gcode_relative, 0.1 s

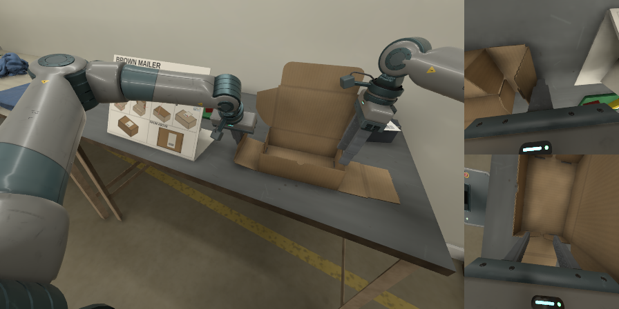R 661 -117 84, 0 11 -99, 100 1 0, 62. L 683 207 31, 50 1 -87, -1 100 1, 0. Base. Head 20 39. Camera 132 32 438, 73 27 -63, 35 -94 0

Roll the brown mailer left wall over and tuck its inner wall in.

T1 G91 G1 X0.0 Y0.0 Z0.0 A0.0 B0.0 C0.0 S63.9
T2 G91 G1 X0.4 Y-5.1 Z10.6 A-0.4 B-0.2 C0.2 S0.0
